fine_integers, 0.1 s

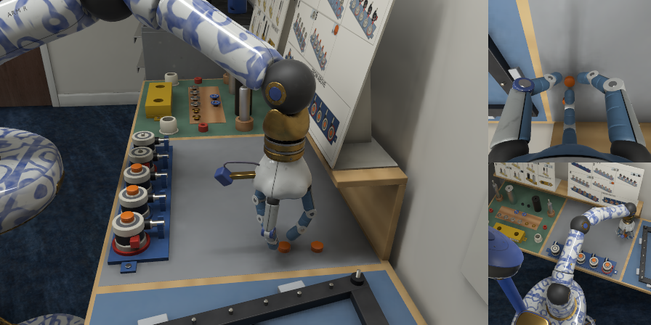R 622 -176 35, 0 -1 -100, 49 87 -1, 28, tips 0 -22 146, 19 11 146, -19 11 146. Base. Camera 490 -719 479, 12 86 -49, 99 -13 1
62226,-17552,3536,-8033,-30354,113,2803,0,-2226,14647,1899,1105,14602,-1898,1074,14640,0,0,0

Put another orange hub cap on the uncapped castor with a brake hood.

62940,-17569,2763,-8038,-30362,114,2818,0,-2199,14644,1905,1117,14597,-1936,1057,14629,0,-1,0
